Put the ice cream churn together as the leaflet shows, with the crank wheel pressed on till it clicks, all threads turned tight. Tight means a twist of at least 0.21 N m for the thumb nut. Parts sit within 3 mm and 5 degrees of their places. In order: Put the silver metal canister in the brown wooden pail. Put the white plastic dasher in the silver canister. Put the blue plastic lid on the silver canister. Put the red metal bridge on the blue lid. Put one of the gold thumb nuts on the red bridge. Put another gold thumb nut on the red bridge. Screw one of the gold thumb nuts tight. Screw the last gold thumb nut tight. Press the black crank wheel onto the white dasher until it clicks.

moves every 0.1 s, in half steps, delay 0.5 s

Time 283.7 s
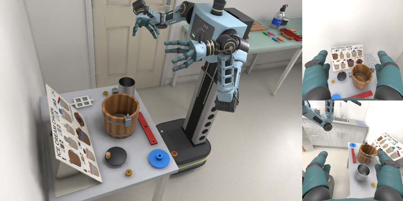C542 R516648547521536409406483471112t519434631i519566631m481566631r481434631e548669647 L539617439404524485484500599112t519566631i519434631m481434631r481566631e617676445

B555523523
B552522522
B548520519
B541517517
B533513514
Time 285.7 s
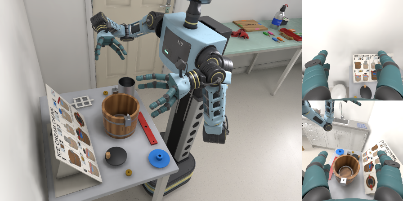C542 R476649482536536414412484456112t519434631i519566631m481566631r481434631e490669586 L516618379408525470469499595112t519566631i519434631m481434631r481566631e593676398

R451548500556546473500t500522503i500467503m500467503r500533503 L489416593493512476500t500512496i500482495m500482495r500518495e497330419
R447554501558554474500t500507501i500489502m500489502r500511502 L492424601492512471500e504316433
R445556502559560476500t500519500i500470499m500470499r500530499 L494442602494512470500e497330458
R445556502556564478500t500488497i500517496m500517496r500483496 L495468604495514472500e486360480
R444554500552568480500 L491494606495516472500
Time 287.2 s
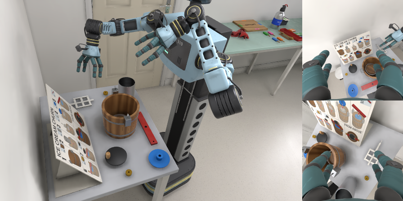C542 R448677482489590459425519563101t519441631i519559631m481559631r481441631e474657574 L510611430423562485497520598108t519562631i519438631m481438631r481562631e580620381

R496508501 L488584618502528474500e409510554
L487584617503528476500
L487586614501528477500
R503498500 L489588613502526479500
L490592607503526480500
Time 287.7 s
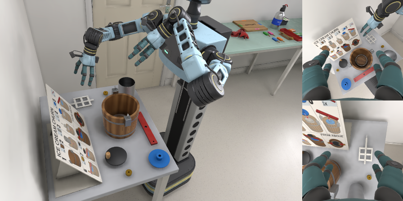C542 R441685482472593477454508588101t519441631i519559631m481559631r481441631e472659565 L506629454435576495517520596108t519562631i519438631m481438631r481562631e564614387

L491598602506526481500
L492604596507524483500e449566556
L493608591507524485500
L493610588507522485500
L494612585506522488500
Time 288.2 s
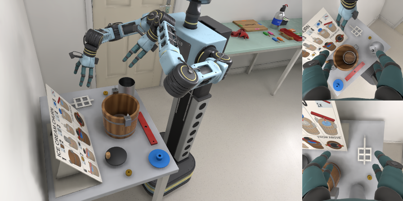C542 R440686482471593479457507590101t519441631i519559631m481559631r481441631e472660564 L503647477449586506537516592108t519562631i519438631m481438631r481562631e545617400

L494608578506520488500
L495600569506518491500
L496590557507516493500
L496580547505512494500
L497566534505508497500e496530522
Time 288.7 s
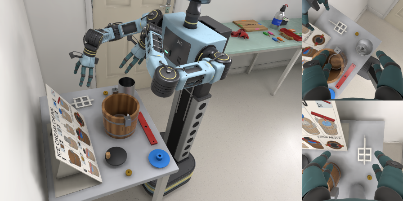C542 R440686482471593479457507590101t519441631i519559631m481559631r481441631e472660564 L501669497462591516552507585108t519562631i519438631m481438631r481562631e534628412

L499552523
L499536513503504500500
L502522506
L502512503
L503504500
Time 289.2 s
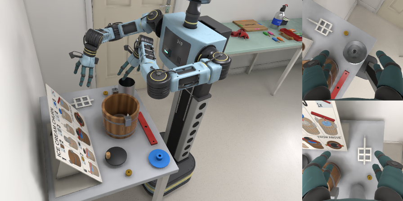C542 R440686482471593479457507590101t519441631i519559631m481559631r481441631e472660564 L499689509470593522561501579108t519562631i519438631m481438631r481562631e530639422

hold
hold
hold
hold
R504498499 L504498499
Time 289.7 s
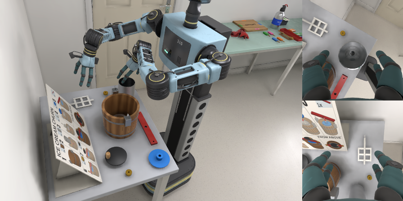C542 R440686482471593479457507590101t519441631i519559631m481559631r481441631e472659564 L498695511471593523563500578108t519562631i519438631m481438631r481562631e530642424

hold
R506498498
R504498499 L504498499
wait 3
L502508499
L500520500
L498540501
L496554505
L495560506
L496558505
L496550505
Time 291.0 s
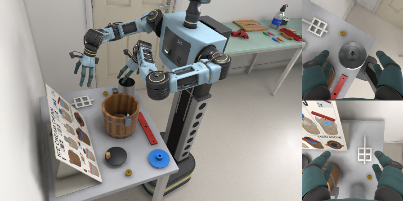C542 R440686482471593479457507590101t519441631i519559631m481559631r481441631e472659564 L498696511471593523563500578108t519562631i519438631m481438631r481562631e530643424

L498542504e500512510
L500530503e499506508
L498520501e499504506
L500510500
hold
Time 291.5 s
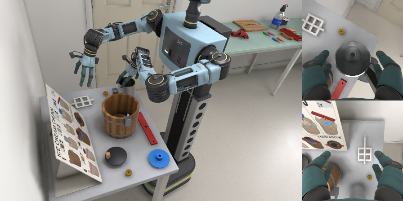C542 R440686482471593479457507590101t519441631i519559631m481559631r481441631e472659564 L497706512471593523563500578108t519562631i519438631m481438631r481562631e531648426

hold
hold
Lt500495500i500505500m500505500r500495500
hold
Lt500495500i500505500m500505500r500495500
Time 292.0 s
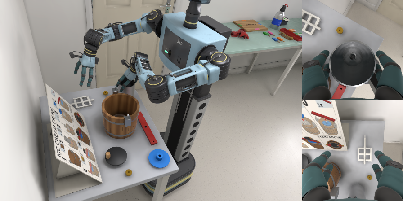C542 R440686482471593479457507590101t519441631i519559631m481559631r481441631e472660564 L496713513471593523563500578108t519562631i519438631m481438631r481562631e531650427

Lt500495500i500505500m500505500r500495500
Lt500495500i500505500m500505500r500495500
Lt500495500i500505500m500505500r500495500
Lt500501500i500505500m500501500r500499500
Lt500499500i500501500m500502500r500499500
Lt500488501i500517501m500519501r500482501
Lt500475500i500534499m500536499r500464499
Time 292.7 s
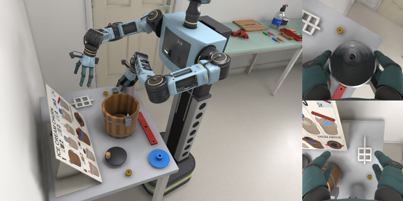C542 R440686482471593479457507590101t519441631i519559631m481559631r481441631e472660564 L496713513471593523563500578094t519555631i519445631m481445631r481555631e531650427

Lt500468498i500546494m500548494r500452494
hold
Li500546493
Lm500548493
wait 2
L504500499
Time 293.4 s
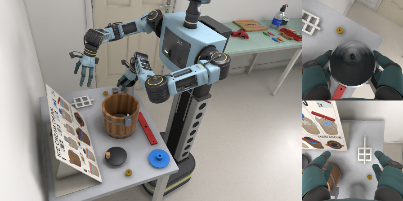C542 R440686482471593479457507590101t519441631i519559631m481559631r481441631e472660564 L496713513471593523563500578085t519550631i519449631m481447631r481552631e531650427

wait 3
L502494499
L502482499
L502458496500498500500
L503430493
L502402486500496500500
L502382479500494500500e496448476
L502370472500492500500m500547494e497442475
L500364468500492500500e498438477
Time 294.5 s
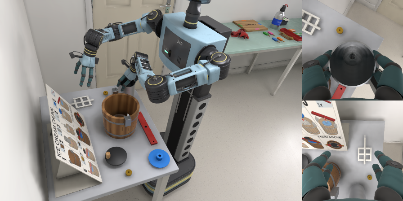C542 R440686482471593479457507590101t519441631i519559631m481559631r481441631e472660564 L496712513471593523563500578084t519550631i519449631m481447631r481551631e531650427

L500366466499492498500e502440474
L501368463499492498500e502440482
L499376454499488498500
L500386444497486500500
L497400429498482501500
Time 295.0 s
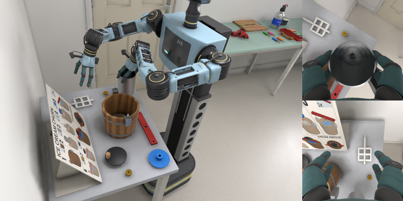C542 R440686482471593478457507590101t519441631i519559631m481559631r481441631e472660564 L496693510471593523560500580084t519550631i519449631m481447631r481551631e530641423

L496416415500478500500
L495434399500474500500
L496450386499470498500
L494470380497468500500
L493490378498468501500
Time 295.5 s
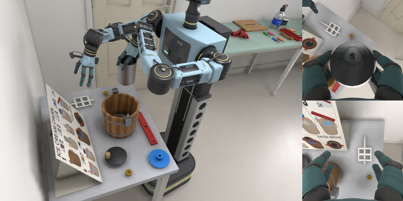C542 R440686482471593478457507590101t519441631i519559631m481559631r481441631e472660564 L495666501470593520554500584084t519549631i519449631m481447631r481551631e531630418

L493512385498470501500e559512434
L495530396500472500500e561518437
L498544411500476500500
L499554430500480500500
L500554448498486501500
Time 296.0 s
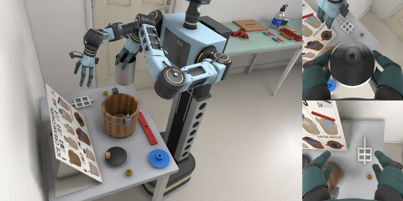C542 R440686482471593478457507590101t519441631i519559631m481559631r481441631e472660564 L494653481467593514538500592084t519549631i519449631m481447631r481551631e539626406

L500550466498490501500
L502538479
L502526489500496500500
hold
hold
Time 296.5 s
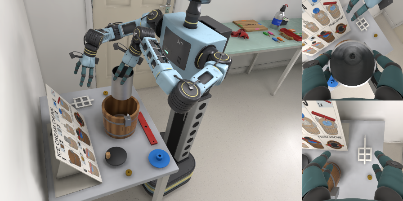C542 R440686482471593479457507590101t519441631i519559631m481559631r481441631e472659564 L492660460464593508520500598084t519549631i519449631m481447631r481551631e551630394

L503500500
hold
hold
hold
L504512502i501546493m501547494r501454493
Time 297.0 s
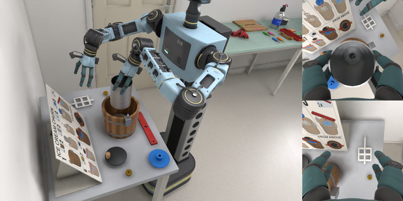C542 R440686482471593479457507590101t519441631i519559631m481559631r481441631e472659564 L492668455464593506515500599084t519549631i519449631m481447631r481551631e555634391

L504530502i501546493m501547494r501454493
L505558504i501546493m501547494r501454493
L505582504499500498500i501546493m501547494r501455493
L505602504i501546493m501547494r501455493
L504610502i501546493m501547494r501455493e511546502
L504612502i501546493m501547494r501455493e514546502
L506608501i502546493m502547494r502455493e514542502
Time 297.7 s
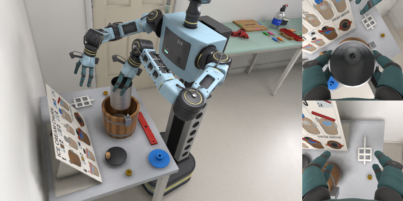C542 R440686482471593479457507590101t519441631i519559631m481559631r481441631e472659564 L492670455464593506515500599084t519549631i519449631m481447631r481551631e555635391

L506594501i502546493m502547494r502455493
L504576499i502546493m502547494r502455493
L503556500i502546493m502547494r502455493
R503498500 L503542500i502546493m502547494r502455493
L503528500i502546494m502547494r502455494
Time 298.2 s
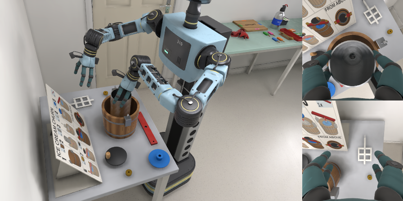C542 R440686482471593479457507590101t519441631i519559631m481559631r481441631e472660564 L492691455465593505515500599084t519549631i519449631m481447631r481551631e557644391

L503516500i502546493m502547494r502455493
L503508500i502546493m502547494r502455493
Li502546493m502547494r502455493
Li502546493m502547494r502455493
Li502546494m502547494r502455494
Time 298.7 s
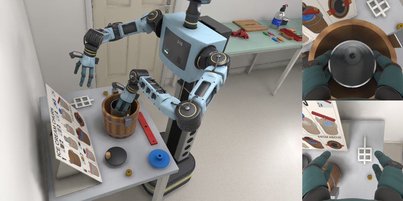C542 R440686482471593479457507590101t519441631i519559631m481559631r481441631e472660564 L492707455465593505515500599084t519549631i519449631m481447631r481551631e559651393

Li502546494m502547494r502455494
Li502546493m502547494r502455493
R501502502502500499500 Lt499486501i501524500m501525501r501477500
R499512506502500496500 Lt500501500i500501500m500499500r500500501
R495528513506500491500 Lt500502500i500498500m500498500r500502500
R487550524511500485500 Lt500504500i500496500m500496500r500504500
R480572534517500479500 L502496499t500510500i500492500m500492500r500508500
R474592543520500473500 L502484499t499510500i500491500r500509500
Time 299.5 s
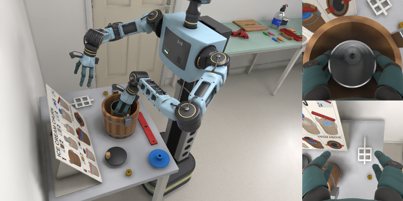C542 R440686482471593479457507590101t519441631i519559631m481559631r481441631e472660564 L492709455465593505515500599084t519549631i519449631m481447631r481551631e559652393

R473600546522502472500 L502464496500502500500t499506500i500495500m500498500r500504500
R475600544520502473500 L504442492t499500500i500499500
R479590537517500479500 L511424480494508499500i500502500
R485580528513500484500 L515412462490514500500e514446475
R491568521509500489500 L522412441484522499500
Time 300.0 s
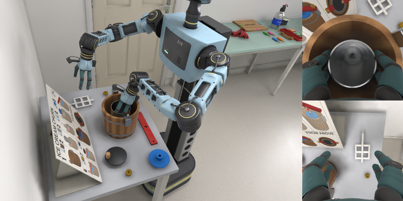C542 R438695486480597485457505590101t519441631i519559631m481559631r481441631e473661565 L492709455465593505515500599100t519558631i519442631m481440631r481558631e559652393

R496554512505500494500 L529420419480528497500
R500540507503500498500 L534436403475534496500
R501526502 L538454390472538495500
R501514502 L542470382471542493500
R503504500500500500500 L542486375470544492500
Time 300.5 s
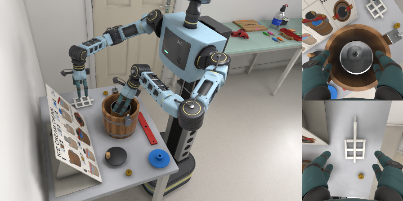C542 R433715494497600498458501591101t519441631i519559631m481559631r481441631e474664561 L493696451465594504520504598104t518560631i519440631m481440631r481560631e560647390

R503500500 L544498371470546492500
L546504370469546490500e596480484
L545506373469544490500e585482492
L542506382470540489500e577484495
L535506397474536491500e563490500
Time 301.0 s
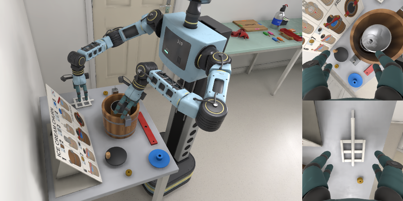C542 R432722496500600500458500591101t519441631i519559631m481559631r481441631e475666560 L500684430467594496545519587104t518560631i519440631m481440631r481560631e574637382

L529502416479530491500
L523502435483524493500
L518502456488516494500
L512500475
L506500488496504498500
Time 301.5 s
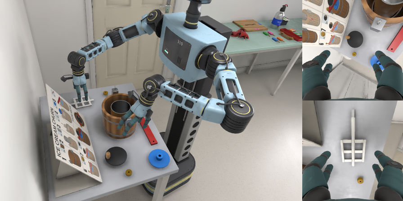C542 R432722496500600500458500591101t519441631i519559631m481559631r481441631e475666560 L509685403470594486571532563104t518560631i519440631m481440631r481560631e593633379

hold
hold
hold
hold
hold
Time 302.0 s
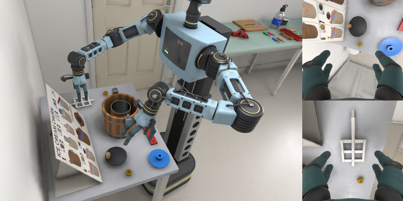C542 R432722496500600500458500591101t519441631i519559631m481559631r481441631e475666560 L513686392472594481580534549104t518560631i519440631m481440631r481560631e601632379

hold
R500500503 L501498504
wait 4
R502508503 L501500502
R501520504
R500540507
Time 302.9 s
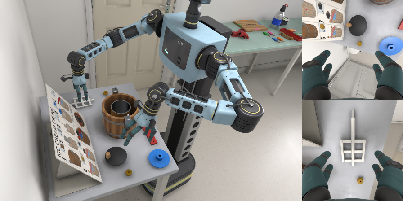C542 R432722496500600500458500591101t519441631i519559631m481559631r481441631e475666560 L513686392472594481581534548104t518560631i519440631m481440631r481560631e601632379

R500554507
R500560507
R502556506e504510492 L501498502
R502550503
R502542503
R501532502
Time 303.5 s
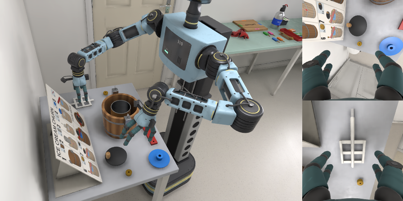C542 R432725496500600500458500591101t519441631i519559631m481559631r481441631e475667559 L513686392472594481581534548104t518560631i519440631m481440631r481560631e601632379

R501522502
hold
hold
hold
hold
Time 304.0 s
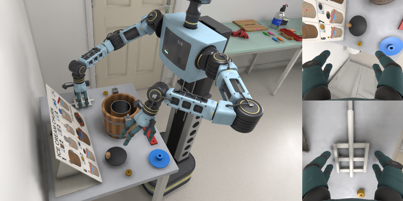C542 R432737497500600500458500591101t519441631i519559631m481559631r481441631e477669558 L512686392472594481581534548104t518560631i519440631m481440631r481560631e601632379

Rt500505500i500495500m500495500r500505500 Lt500487500i500513500m500512500r500489500
hold
Rt500505500i500495500m500495500r500505500 Lt500488500i500512500m500512500r500489500
Rt500505500i500495500m500495500r500505500 Lt500488500i500512500m500512500r500490499
Rt500505500i500495500m500495500r500505500 Lt500487500i500512500m500512500r500489500
Rt500505500i500495500m500495500r500505500 Lt500488500i500512500m500512500r500489500
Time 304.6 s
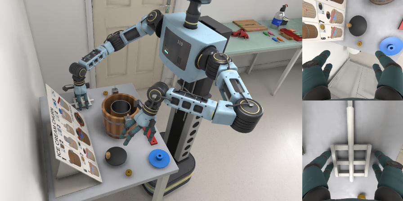C542 R432740497500600500458500591101t519442631i519559631m481559631r481441631e477670557 L512686392472594481581534548103t518560631i519440631m481440631r481560631e601632379

Rt500501500i500499500m500495500r500505500 Lt500489500i500512500m500512500r500488500
Rt500506501i500491501m500492501r500508501 Lt500495500i500505500m500510500r500488500
Rt500517500i500473500m500474500r500525500 Lt500496500i500505500m500505500r500495500
Rt500528498i500457495m500458495r500542495 Lt500498500i500504500m500504500r500495500
Rt500531497i500454492m500454492r500546492 Lt500496499i500506499m500505499r500495499
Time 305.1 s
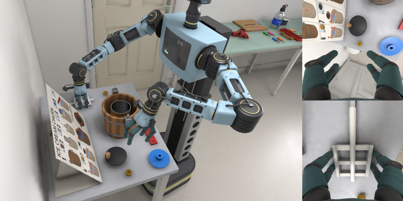C542 R432740497500600500458500591086t519449631i519551631m481551631r481449631e477670557 L512686392472594481581534548062t518538631i519460631m481459631r481543631e601632379

Rr500545492 Lt500488497i500518496m500518496r500481496
Lt500496499i500507499m500507499r500493499
Lt500503501i500497501m500497501r500502501
hold
hold
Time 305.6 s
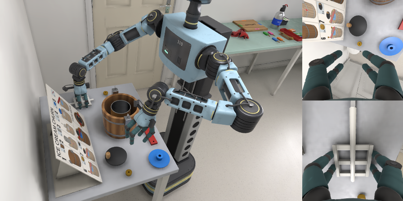C542 R432740497500600500458500591082t519452631i519550631m481549631r481451631e477670557 L512686392472594481581534548044t518530631i519469631m481469631r481532631e601632379

Lr500503500
hold
hold
hold
R501494502
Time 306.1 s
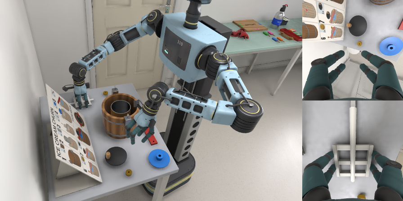C542 R432740497500600500458500591081t519452631i519550631m481549631r481452632e477670557 L512686392472594481581534548039t518528631i519473631m481473631r481527631e601632379

R501482502
R504460499498500501500
R508432494496498501500
R514406485492496503500
R519386475486492505500
R523376467483490507500
R525372463482488505500
R528372460480486507500e485470510 L500494503500502500500
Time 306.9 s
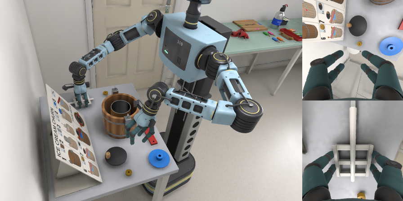C542 R432737497500600500458500591081t519452631i519550631m481549631r481452632e477669558 L512686392472594481581534548041t518529631i519471631m481471631r481529631e601632379

R530372459480486507500 L493486505499504498500
R532380455478484511500 L482470510497512495500
R536390448475484510500 L470452516496520491500
R544406437470480513500 L457430523495528486500
R550424428465478517500 L445410529494536485500
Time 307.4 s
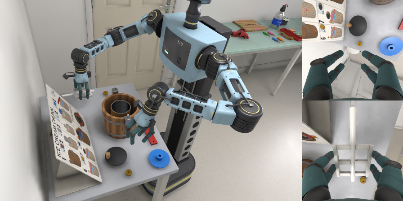C542 R435715491496599491453506588081t519452631i519550631m481549631r481452632e475665563 L512686392472594481581534548041t518529631i519471631m481471631r481529631e601632379

R556442417462474522500 L437398532493540480500
R564458406458472527500 L434390534493544480500e392452517
R571470399454472532500 L432388535495544479500e395446525
R575478394452472536500e517534486 L434388534495546479500
R577484390452472539500e521538481 L435390536496546481500
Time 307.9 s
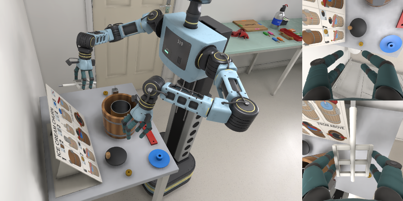C542 R442691480491596474443516580081t519452631i519550631m481549631r481452632e473661564 L508679394475595482587531540041t518529631i519471631m481471631r481529631e594630379

R577484390453474541500 L435390536496546481500
R577484387451474542500 L436398535497544482500e412430562
R576486388452478543500 L441410531499540484500e425424567
R573486392455480544500 L450428526498534487500e443432565
R572486401459484543500 L459446519499528491500
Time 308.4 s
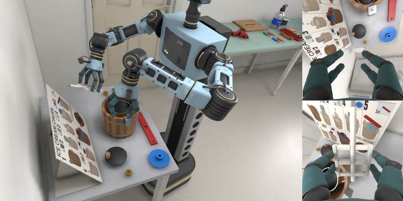C542 R455682460480581445425524561081t519452631i519550631m481549631r481452632e475666561 L494657400484597484598518510042t518529631i519471631m481471631r481529631e573621382

R564488414464486540500 L469470512498522494500
R553492426470490533500 L477492506499516496500
R540494445477494526500 L488508504
R530498462483496517500 L494514502
R518498477491498511500 L500512500
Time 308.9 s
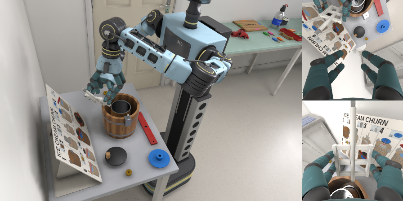C542 R469678436472551419410515541081t519452631i519550631m481549631r481452632e481675553 L481637407493599487598504479042t518529631i519471631m481471631r481529631e555607395

R510500490
hold
hold
hold
L500504503t500495500i500505500m500505500r500495500
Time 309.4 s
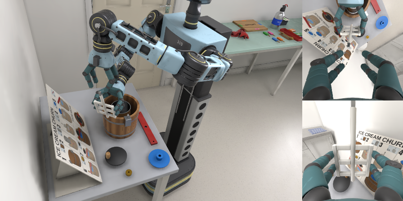C542 R479676421469527409405502533081t519452631i519550631m481549631r481452632e489683544 L476635408496599487595500469042t518529631i519471631m481471631r481529631e550604400

L500510503500502500500
L498522501499502498500t500495500i500505500m500505500r500495500
L497532500t500495500i500505500m500505500r500495500
L497536500499502498500t500495500i500505500m500505500r500495500
L497536500t500495500i500505500m500505500r500495500
L500534500t500495500i500505500m500505500r500495500
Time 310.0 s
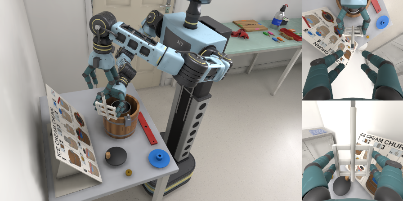C542 R480676419469524408405500532081t519452631i519550631m481549631r481452632e491684543 L476636408495599487595500469040t518528631i519472631m481472631r481528631e550605400

L500530500t500495500i500505500m500505500r500495500
L502524499t500495500i500505500m500505500r500495500
L502516499t500495500i500505500m500505500r500495500
Lt500495500i500505500m500505500r500495500
Lt501500500i500505500m500505500r500495500
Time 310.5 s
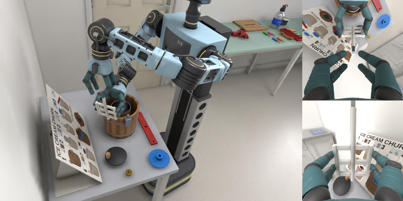C542 R480676419469525408405500532081t519452631i519550631m481549631r481452632e491684543 L475642408496599487594499467024t518520631i519479631m481480631r481521631e550608399

Lt500501500i500505500m500505500r500495500
L502500503i500505500m500505500r500495500
Li500505500m500505500r500495500
Li500505500m500505500r500495500
Lt500494498i500508497m500508497r500493497
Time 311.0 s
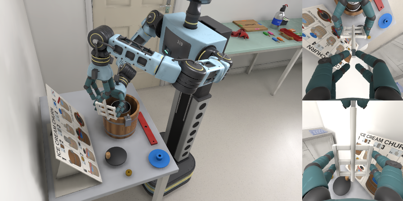C542 R480676419469525408405500532081t519452631i519550631m481549631r481452632e491684543 L475647407496599487594499467010t518513631i519486631m481487631r481514631e550610398

Lt500482491i500524485m500523485r500477486
Lt500473484i500536471m500536471r500465472
Lt500471482i500539467m500538467r500462468
hold
hold
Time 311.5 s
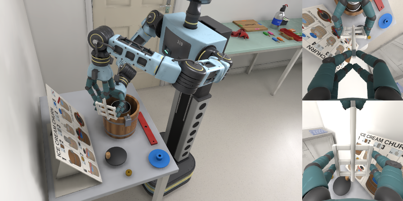C542 R480676419469525408405500532081t519452631i519550631m481549631r481452632e491684543 L475647407496599487594499467004t518513631i519493631m481494631r481506631e550610398

Rt500515500i500476499m500476499r500523499 Li500538467
Rt499500500i500501500m500501500r500501500
Rt500498500i500502500m500502500r500498500
Rt500496500i500504500m500504500r500496500
Rt500491500i500508500m500508500r500491500
Rt500491500i500508500m500508500r500491500
Rt500494500i500504500m500504500r500494500
Rt500499500r500498500
Ri500499500
Ri500499500
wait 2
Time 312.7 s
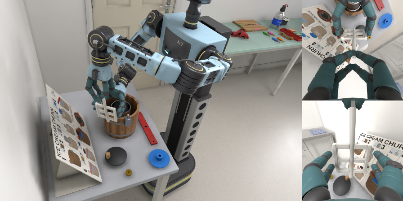C542 R480676419469525408405500532099t518443631i519558631m481558631r481444632e491684543 L475647407496599487594499467001t518511630i519494631m481496630r481505630e550610398

R503498508e492494506
R506496515
R506492530503498505500
R506492547510496515500
R499492557521492527500
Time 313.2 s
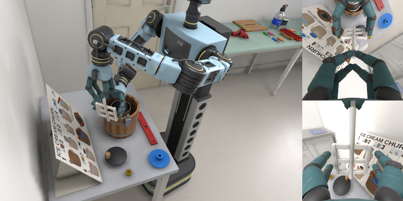C542 R480676419469525408405500532100t518442631i519558631m481558631r481441631e491684543 L475647407496599487594499467001t518511630i519494631m481496630r481505630e550610398

R489496561533486540500
R478502559544480552500 L503498508500502500500
R469506556554474563500e424410534 L506498515498508501500
R462510554561468570500 L513498532498518504500t500473484i500539466e508494494
R458512552565462572500 L519498555497530507500e515494490
